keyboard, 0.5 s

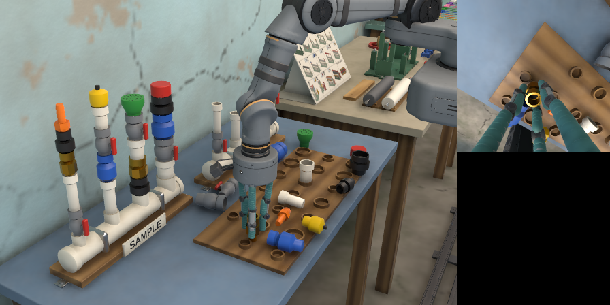R 60 694 1046, 0 100 0, -77 0 64, 31. Base. Camera 1504, 0 43 90, 100 0 0

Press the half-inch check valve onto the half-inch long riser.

> r10 x30
